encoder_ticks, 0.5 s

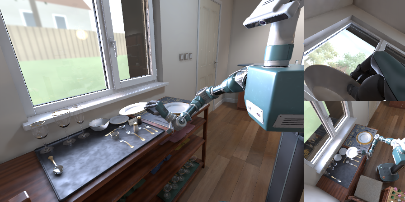R joints 44 52 -79 106 -76 -78 106, 604 -196 934, 97 -25 -3, 8 18 98, 0, tips 16 38 123, 22 52 126, 2 49 125, -13 50 122, -28 49 109. Torso joints 604. Base. Camera 391 605 1245, 20 -93 -31, -98 -19 -7
2548,2638,1151,3251,1182,1156,3251,0,16,38,123,22,52,126,2,49,125,-13,50,122,-28,49,109,604,0,0,2048

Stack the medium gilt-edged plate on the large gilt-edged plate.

2463,2832,1139,3338,1156,1053,3342,0,17,64,111,19,30,115,5,39,119,-12,46,120,-27,49,109,603,0,0,2048
